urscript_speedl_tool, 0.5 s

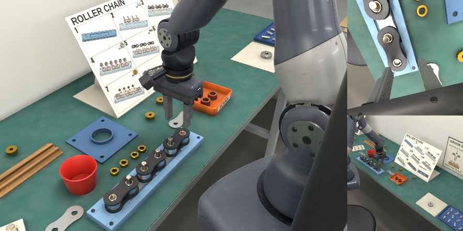R 9 510 657, 0 100 -1, -81 0 59, 44. Base. Camera 593, 0 61 80, 100 0 0

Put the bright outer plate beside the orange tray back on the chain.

speedl(in_tool([-0.155, 0.089, 0.047, 0.00, 0.00, 0.00]), a=5)
rq_move(153)
set_base([0.000, 0.000, 0.000])
